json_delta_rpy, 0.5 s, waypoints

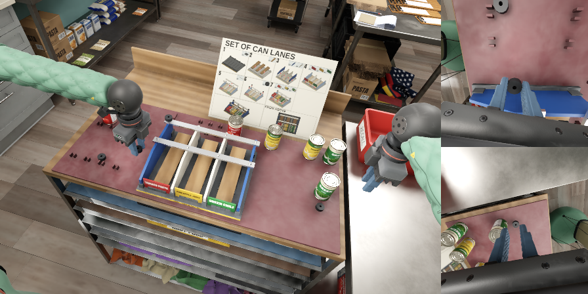R 737 -461 195, 0 0 -100, -97 -23 0, 20. L 585 181 82, 0 0 -100, 100 3 0, 24. Camera 190 -282 756, 60 27 -75, 48 -87 7

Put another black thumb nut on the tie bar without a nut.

{"right": {"position": {"x": 1.0, "y": 0.0, "z": -0.7}}, "left": {"position": {"x": 46.8, "y": -34.6, "z": 61.6}, "rotation": {"roll": 0.1, "pitch": 0.1, "yaw": 0.0}, "grip": 0.00}}
